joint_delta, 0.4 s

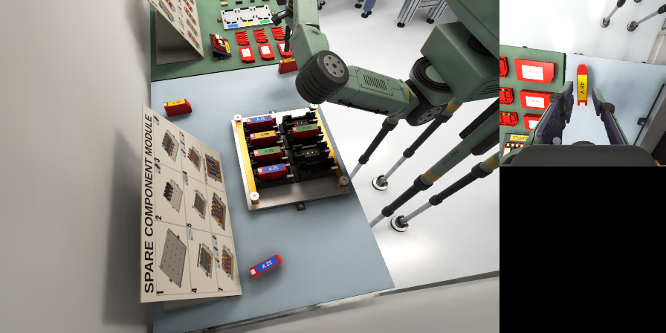R joints -6 113 77 105 64 97 -110, 506 -351 952, 0 1 -100, -11 99 1, 32. Torso joints 577. Base. Camera 805 451 1596, -8 -48 -87, -98 19 -2

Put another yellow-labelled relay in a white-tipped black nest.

R498496504506507491499500 B500500500
